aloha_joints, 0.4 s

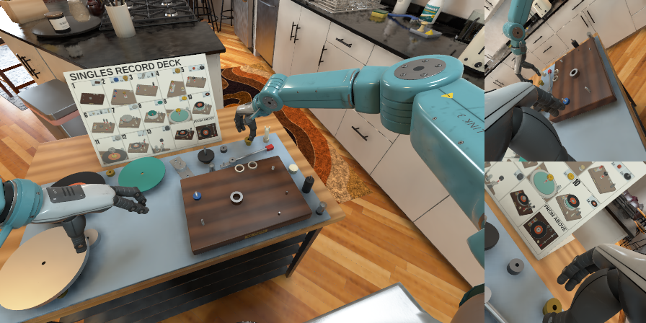R joints 95 30 -113 64 80 -33 31, 666 -206 80, -1 0 -100, 96 26 -1, 43, tips 15 18 125, 23 75 126, 6 76 125. L joints 109 63 -112 131 83 -41 5, 387 156 172, 1 1 -100, -42 91 0, 96, tips 15 12 123, 21 -106 124, 4 -106 125. Torso joints 306. Base. Head -18 49. Camera 143 -24 559, 63 -20 -75, -30 -95 0
[1.906, 1.097, -1.957, 2.294, 1.447, -0.714, 0.082, 1.00, 0.015, 0.012, 0.123, 0.021, -0.106, 0.124, 0.004, -0.106, 0.125, 1.650, 0.515, -1.973, 1.119, 1.395, -0.583, 0.538, 0.45, 0.015, 0.018, 0.125, 0.023, 0.075, 0.126, 0.006, 0.076, 0.125, 0.306, 0.000, 0.000, 0.000, -0.310, 0.848]

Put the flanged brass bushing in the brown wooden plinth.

[1.906, 1.097, -1.958, 2.294, 1.447, -0.714, 0.082, 1.00, 0.015, 0.012, 0.123, 0.021, -0.106, 0.124, 0.004, -0.106, 0.125, 1.587, 0.471, -1.970, 0.997, 1.360, -0.554, 0.594, 0.45, 0.015, 0.017, 0.125, 0.023, 0.075, 0.126, 0.007, 0.076, 0.125, 0.306, 0.000, 0.000, 0.000, -0.309, 0.848]
